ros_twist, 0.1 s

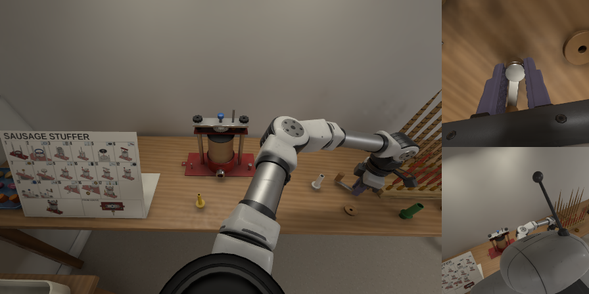R 620 -496 33, 0 0 -100, -86 50 0, 20. Base. Camera 252 1 615, 71 1 -70, 1 -100 0

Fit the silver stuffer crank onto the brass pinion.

twist: {linear: {x: 0.017, y: 0.051, z: 0.147}, angular: {x: -0.01, y: -0.01, z: 0.42}}
gripper: {position: 0.000}
cmd_vel: {linear: {x: 0.000, y: 0.000}, angular: {z: 0.00}}
